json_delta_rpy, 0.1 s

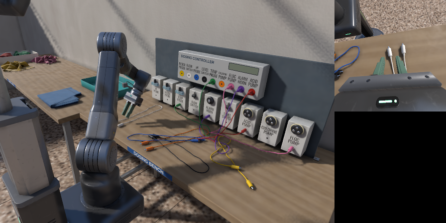R 407 312 61, -58 4 -82, 8 100 -1, 30. Base. Camera -241 -637 615, 65 63 -43, 70 -71 1

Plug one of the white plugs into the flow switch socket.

{"arm": {"position": {"x": -0.5, "y": 0.6, "z": -0.5}}}
